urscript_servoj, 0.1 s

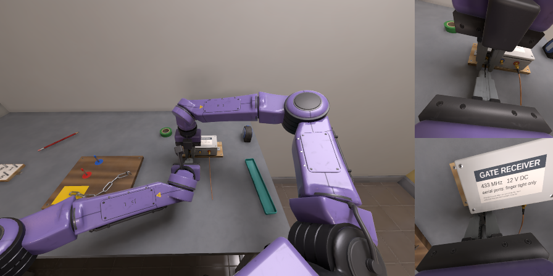R joints 117 43 59 95 82 91 49, 536 -210 905, 1 1 -100, -52 -85 -1, 15. L joints 89 3 78 99 -132 -74 -72, 504 -191 898, 73 -44 -52, -52 -85 0, 1. Torso joints 670. Base. Head -31 42. Camera 122 -43 1393, 64 -39 -67, -52 -85 0
servoj([2.0480, 0.7439, 1.0302, 1.6596, 1.4298, 1.5950, 0.8592]) # right
rq_move(216) # right
servoj([1.5556, 0.0448, 1.3683, 1.7230, -2.3063, -1.2930, -1.2633]) # left
rq_move(253) # left
set_torso([0.670])
set_base([0.000, 0.000, 0.0000])
set_head([-0.5458, 0.7304])

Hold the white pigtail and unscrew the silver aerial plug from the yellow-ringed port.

servoj([1.9964, 0.9477, 1.1086, 1.7879, 1.4708, 1.3813, 0.9029]) # right
rq_move(212) # right
servoj([1.5561, 0.0444, 1.3687, 1.7242, -2.3042, -1.2959, -1.2625]) # left
rq_move(252) # left
set_base([0.000, 0.000, -0.0001])
set_head([-0.5440, 0.7312])
